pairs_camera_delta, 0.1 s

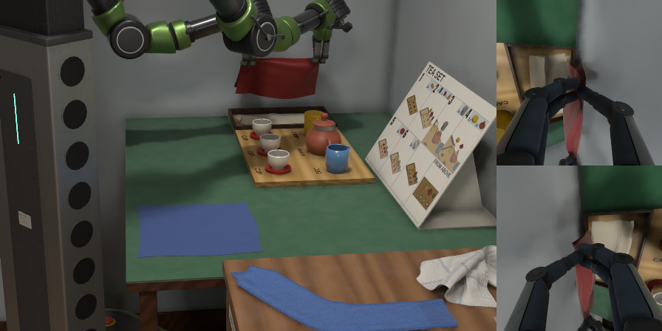R 200 -315 2399, -8 69 72, 12 72 -68, 0, tips 0 -3 141, 12 7 144, -12 6 144. L -4 -304 2372, -7 69 72, -12 -72 68, 0, tips 0 5 141, 12 -7 144, -12 -8 144. Base. Camera 763, 2 -93 -36

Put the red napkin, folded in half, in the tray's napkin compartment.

R: position x=-1 y=+20 z=+18 rotation rx=+1.9 ry=+0.0 rz=+0.1 thumb thumb_x=+0 thumb_y=+18 thumb_z=-11 index index_x=+0 index_y=-16 index_z=-8 middle middle_x=+0 middle_y=-14 middle_z=-7 | L: position x=-2 y=+25 z=+22 rotation rx=+1.8 ry=+0.0 rz=+0.1 thumb thumb_x=+0 thumb_y=-19 thumb_z=-11 index index_x=+0 index_y=+14 index_z=-7 middle middle_x=+0 middle_y=+16 middle_z=-7 | base forward=+0 left=+0 turn_left=+0.0
